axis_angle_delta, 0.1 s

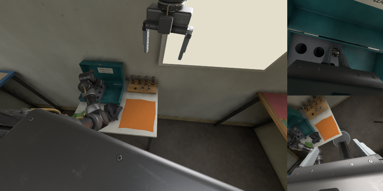R 451 75 533, 0 0 -100, 0 -100 0, 110. L 538 564 55, 41 11 -91, 25 -97 0, 21. Base. Head 20 55. Camera 118 25 741, 54 20 -82, 34 -94 0

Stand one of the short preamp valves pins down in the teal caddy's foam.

right position: 0.0 0.0 0.0
left position: -0.1 0.0 -0.2; gripper: 1.9
base: 0.0 0.0 0.0
head: 0.2 -0.1
